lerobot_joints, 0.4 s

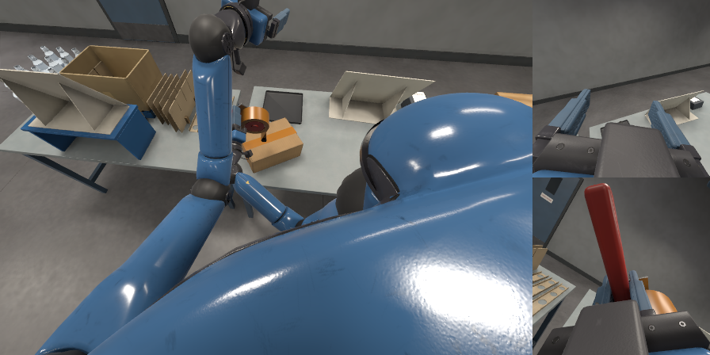R joints -24 0 115 -89 -51 24, 581 -185 346, 84 -48 25, -50 -52 69, 26. L joints -43 55 96 14 -65 -22, 575 -316 614, 56 -83 -7, -81 -52 -26, 94. Torso joints 650. Base. Head -30 62. Camera 87 -33 796, 41 -24 -88, -50 -86 0
{"right_j1.pos": -23.8, "right_j2.pos": 0.2, "right_j3.pos": 114.8, "right_j4.pos": -88.7, "right_j5.pos": -51.0, "right_j6.pos": 23.8, "right_grip.pos": 28, "left_j1.pos": -43.1, "left_j2.pos": 54.5, "left_j3.pos": 95.7, "left_j4.pos": 14.3, "left_j5.pos": -64.9, "left_j6.pos": -22.0, "left_grip.pos": 100, "t1.pos": 649.5, "forward.pos": 0.0, "left.pos": 0.0, "turn_left.pos": 0.0, "pan.pos": -30.2, "tilt.pos": 61.9}

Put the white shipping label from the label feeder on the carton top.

{"right_j1.pos": -13.4, "right_j2.pos": -2.1, "right_j3.pos": 126.3, "right_j4.pos": -81.1, "right_j5.pos": -55.6, "right_j6.pos": 26.0, "right_grip.pos": 0, "left_j1.pos": -43.2, "left_j2.pos": 54.5, "left_j3.pos": 95.8, "left_j4.pos": 14.2, "left_j5.pos": -64.9, "left_j6.pos": -22.0, "left_grip.pos": 100, "t1.pos": 649.7, "forward.pos": 0.0, "left.pos": 0.0, "turn_left.pos": 0.0, "pan.pos": -30.2, "tilt.pos": 61.9}
